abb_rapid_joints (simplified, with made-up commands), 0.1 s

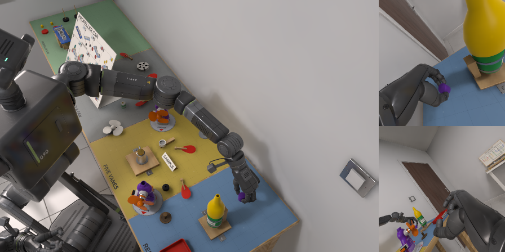R joints 4 62 -96 117 69 93 17, 197 -188 100, 68 73 4, 66 -63 41, 20, tips 17 22 106, 17 72 108, 6 44 74, -10 41 66, -21 39 59. L joints 77 29 -86 49 88 -42 -9, 676 220 67, 0 0 -100, -89 45 0, 20, tips 15 -29 124, 23 -64 125, 6 -65 125, -10 -41 58, -22 -41 53. Torso joints 317. Base. Camera 740 -387 1168, -27 58 -77, 91 42 0
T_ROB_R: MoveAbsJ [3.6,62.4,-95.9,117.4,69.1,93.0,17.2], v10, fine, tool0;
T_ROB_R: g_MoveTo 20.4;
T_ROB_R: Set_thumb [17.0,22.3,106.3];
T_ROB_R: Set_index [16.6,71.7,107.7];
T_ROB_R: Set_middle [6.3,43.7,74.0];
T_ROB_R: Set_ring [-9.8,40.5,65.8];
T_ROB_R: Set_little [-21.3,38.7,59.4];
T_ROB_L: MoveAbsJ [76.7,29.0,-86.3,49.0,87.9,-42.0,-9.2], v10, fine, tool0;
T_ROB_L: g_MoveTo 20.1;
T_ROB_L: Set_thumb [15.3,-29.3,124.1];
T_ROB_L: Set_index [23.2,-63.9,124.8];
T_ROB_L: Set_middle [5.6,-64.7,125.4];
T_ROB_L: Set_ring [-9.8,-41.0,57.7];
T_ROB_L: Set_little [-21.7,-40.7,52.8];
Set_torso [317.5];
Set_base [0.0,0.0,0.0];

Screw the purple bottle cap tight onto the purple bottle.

T_ROB_R: g_MoveTo 20.5;
T_ROB_R: Set_thumb [16.9,21.5,107.1];
T_ROB_R: Set_index [16.7,72.3,107.9];
T_ROB_R: Set_middle [6.3,43.7,74.1];
T_ROB_R: Set_ring [-9.8,40.9,65.1];
T_ROB_R: Set_little [-20.9,38.8,59.3];
T_ROB_L: MoveAbsJ [76.9,29.0,-86.2,49.2,87.9,-42.4,-9.0], v30, fine, tool0;
T_ROB_L: g_MoveTo 5.1;
T_ROB_L: Set_thumb [16.2,-44.3,120.1];
T_ROB_L: Set_index [22.2,-56.9,123.8];
T_ROB_L: Set_middle [5.5,-56.0,122.4];
T_ROB_L: Set_ring [-9.8,-41.7,56.2];
T_ROB_L: Set_little [-21.5,-41.1,51.4];
Set_base [0.0,0.1,0.0];
